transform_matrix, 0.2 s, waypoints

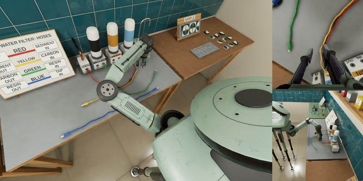R 701 -149 941, 15 -9 -98, 56 83 1, 30. Base. Camera 195 289 1616, 42 -36 -83, -52 -84 11
matrix: -0.817 0.557 0.149 0.701 0.549 0.831 -0.093 -0.149 -0.175 0.006 -0.984 0.941; gripper: 0.030
base: 0.000 0.000 0.000

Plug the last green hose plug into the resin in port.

matrix: -0.746 0.654 0.128 0.675 0.644 0.757 -0.112 -0.197 -0.170 -0.001 -0.985 0.939
